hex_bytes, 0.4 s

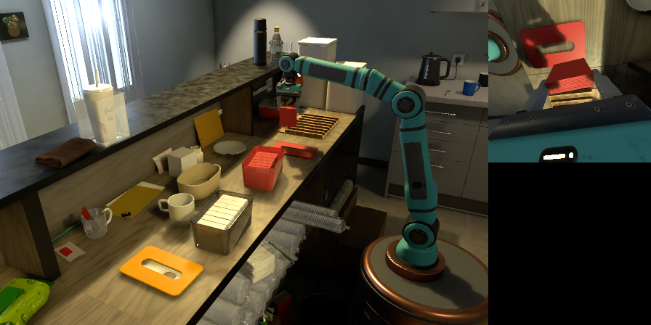R 206 570 1808, 1 100 1, -93 0 38, 82. Base. Camera 774, -1 43 90, 100 2 0

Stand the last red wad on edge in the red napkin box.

CE580A8037ED8077B143B800800800
